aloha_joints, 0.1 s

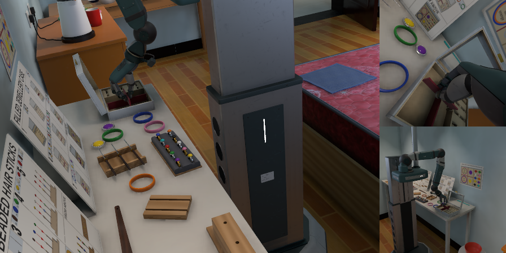R joints -71 75 122 -52 -20, 179 359 53, 19 -6 -98, 5 100 -5, 1, tips 14 38 125, 21 53 126, 4 55 126. Torso joints 881. Base. Camera -1176 462 615, 86 -20 -47, -29 -95 -14
[-1.244, 1.309, 2.121, -0.908, -0.343, 0.02, 0.014, 0.038, 0.125, 0.021, 0.053, 0.126, 0.004, 0.055, 0.126, 0.881, 0.000, 0.000, 0.000]

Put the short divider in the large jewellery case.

[-1.245, 1.315, 2.117, -0.909, -0.342, 0.00, 0.016, 0.042, 0.120, 0.021, 0.050, 0.125, 0.002, 0.055, 0.128, 0.881, 0.000, 0.000, 0.000]
